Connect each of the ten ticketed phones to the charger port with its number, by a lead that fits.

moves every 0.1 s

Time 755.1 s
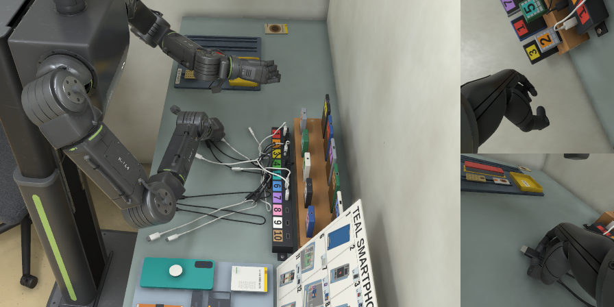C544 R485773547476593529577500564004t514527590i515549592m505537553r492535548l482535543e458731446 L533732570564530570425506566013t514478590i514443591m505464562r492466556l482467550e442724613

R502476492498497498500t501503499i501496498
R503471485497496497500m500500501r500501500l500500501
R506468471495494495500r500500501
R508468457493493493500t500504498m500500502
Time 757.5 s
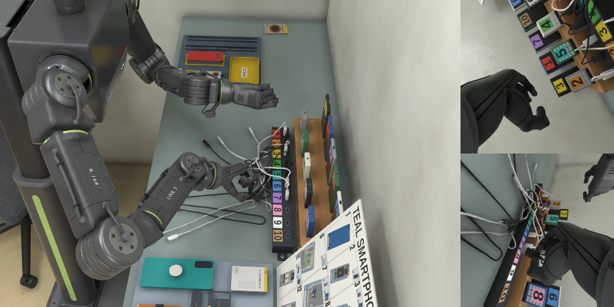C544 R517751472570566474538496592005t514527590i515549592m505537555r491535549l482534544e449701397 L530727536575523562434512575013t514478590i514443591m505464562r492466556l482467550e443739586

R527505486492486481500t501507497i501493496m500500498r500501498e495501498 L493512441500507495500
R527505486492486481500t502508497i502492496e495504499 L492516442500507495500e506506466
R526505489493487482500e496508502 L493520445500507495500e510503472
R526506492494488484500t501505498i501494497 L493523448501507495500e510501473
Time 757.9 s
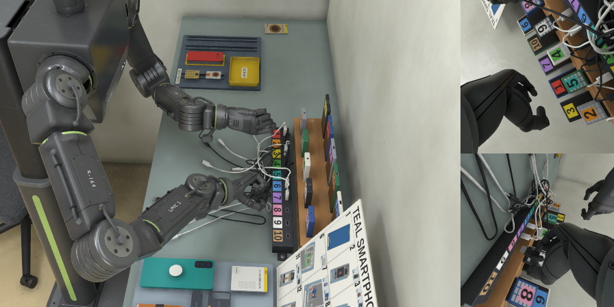C544 R527753468586547481523498597004t515527590i516549592m505537553r491536547l482535543e447701397 L528732516580518557441515579013t514478590i514443591m505464562r492466556l482467550e444741574

R526507501495488488500i500495497 L494523455501506496500e508500475
R527508508497488492500t501503499i500496498 L495521463500505497500
R525508514498489495500m500500501r500500501l500500501 L496514476
R521508516499491498500t501504499m500500502
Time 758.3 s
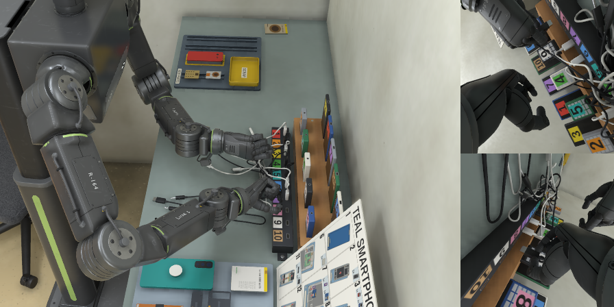C544 R536755470593537492509500600005t515526590i515549592m505537553r492536547l482535543e448707401 L527739503584514553446517582013t514478590i514443591m505464562r492466556l482467550e446741567

R513505513t501505498i501495498m500500501 L499502497
R506502508t500504498i500496498m500500501
hold
Rr500499501
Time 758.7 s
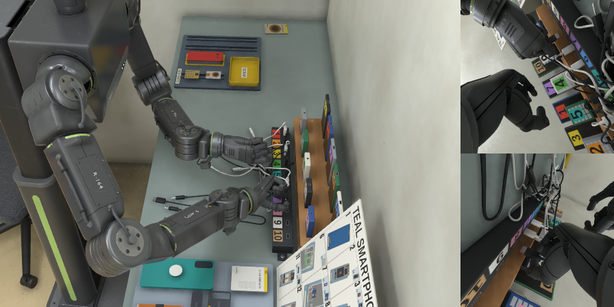C544 R540757473593536496504500600005t515526590i515549592m505537555r492536548l481535544e450709403 L527740502584514552446517583013t514478590i514443591m505464562r492466556l482467550e446741566

Rm500500501
hold
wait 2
R500499502 L499499502
L500499503
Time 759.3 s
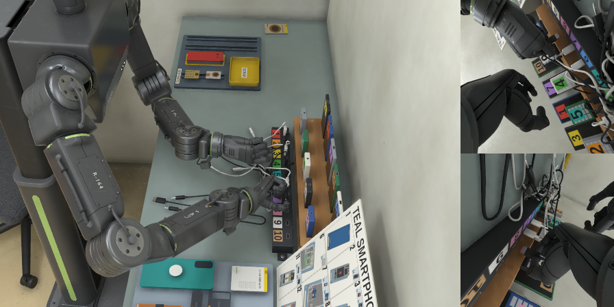C544 R540757473593536496505500600005t515526590i515549592m505537555r492535549l481535544e450709403 L527739502584514552446517583013t514478590i514443591m505464562r492466556l482467550e446741566

hold
hold
L499500501
hold
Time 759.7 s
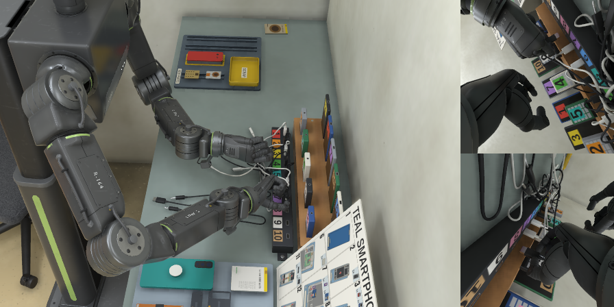C544 R540757473593536496505500600005t515526590i515549592m505537555r492535549l481535544e451709404 L527739502584515552446517583013t514478590i514443591m505464562r492466556l482467550e446741566

hold
R499502502501499500500
R499505502501498500500
R499507501501498501500
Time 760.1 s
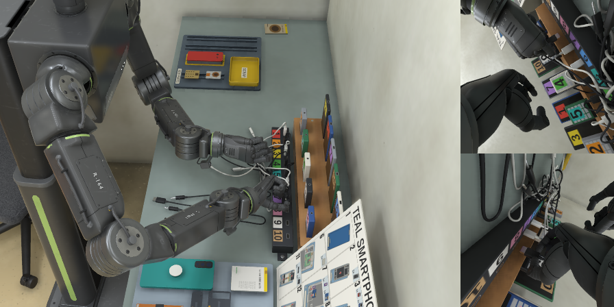C544 R540757473593536497504499600005t515526590i515549592m505537555r492535549l481535544e450710404 L527740502584515552446517583013t514478590i514443591m505464562r492466556l482467550e446741566

R498507500
R499505500500499500500
hold
hold
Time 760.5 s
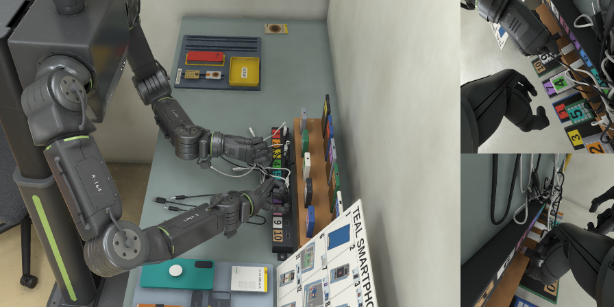C544 R540759473593537498502499600005t515526590i515549592m505537555r492535549l481535544e448712405 L527740502584515552446517583013t514478590i514443591m505464562r492466556l482467550e446741566

R499499501500500500500
R499499501
hold
Re503497499
Re508492498
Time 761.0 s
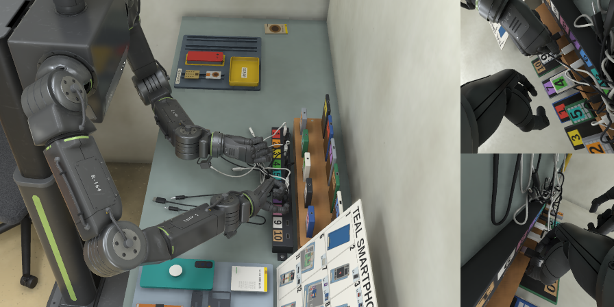C544 R540759473593537499502499600005t515526590i515549592m505537555r492535549l481535544e448712405 L527740502584515552446517583013t514478590i514443591m505464562r492466556l482467550e446741566

Re513486496
Re518481496
Re522477496
Re525473497
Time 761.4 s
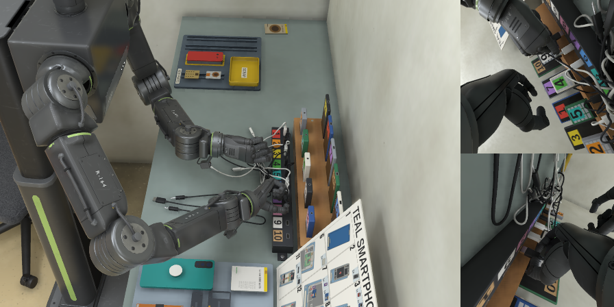C544 R540759473593537498502499600005t515526590i515549592m505537555r492535549l481535544e453707404 L527740502584514552446517583013t514478590i514443591m505464562r492466556l482467550e446742566

R499499501e525473499
Rt501503499i501496498e518480500
hold
hold
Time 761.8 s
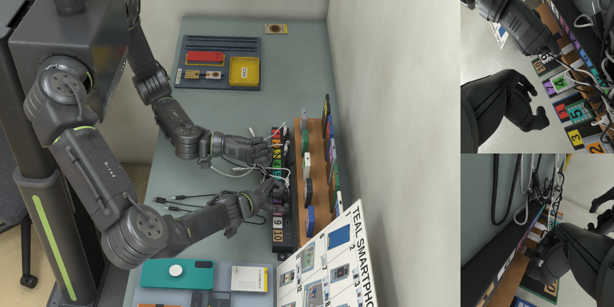C544 R540759473593537498502499600005t515526590i515549592m505537555r492535549l481535544e460700403 L527740502584515552446517583013t514478590i514443591m505464562r492466556l482467550e446742566

Rl501500501
hold
hold
R500500501500501498500
R500501500499502497500
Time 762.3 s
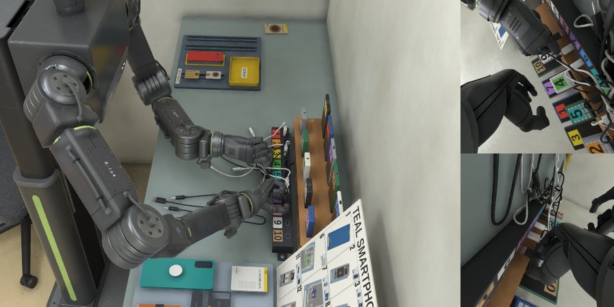C544 R540759473593536498503499600005t515526590i515549592m505537555r492535549l482535545e460700404 L527740502584515552446517583013t514478590i514443591m505464562r492466556l482467550e446742566

hold
R499502501 L499499501
R499502501
R499502501
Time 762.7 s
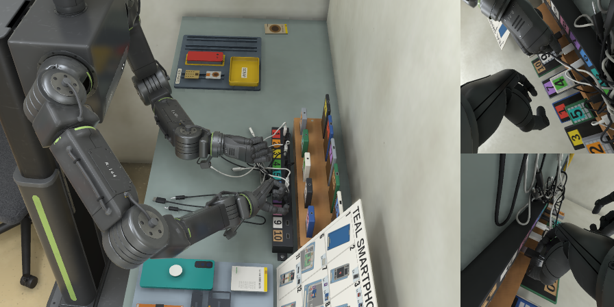C544 R540760473594534497504500600005t515526590i515549592m505537555r492535549l482535545e460701404 L527739502584514552446517583013t514478590i514443591m505464562r492466556l482467550e446742566

hold
R499501501
hold
Rt501504499
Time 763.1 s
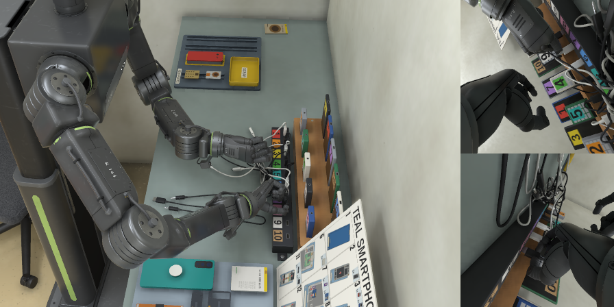C544 R540760473594534497504500600005t515526590i515549592m505537555r492535549l482535545e460701404 L527739502584514552446517583013t514478590i514443591m505464562r492466556l482467550e446742566

Rt501505498i501495497m500500499r500501499l500500499
Rt501506498i501494497m500500498r500501498
Rt502513494i502488493m500500499r500500499
R500500500t503522488i504481486
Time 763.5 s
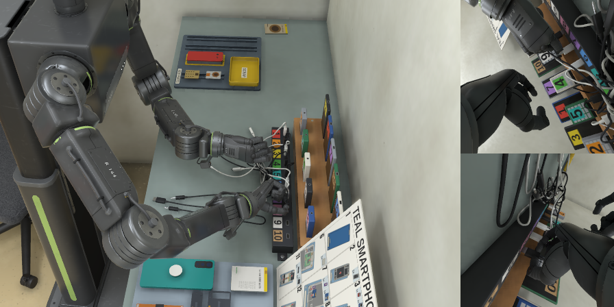C544 R540761473594534497504500600004t515527590i517549592m505537554r492535548l482535544e460701404 L527739502584514552446517583013t514478590i514443591m505464562r492466556l482467550e446742566

R500500499500498499500t505528480i506475478
R500502498500497499500i505475477m500500499r500501499
R499502499500498499500t505528479i506474477l500500499
R499503500500503500500t504526482i506476480
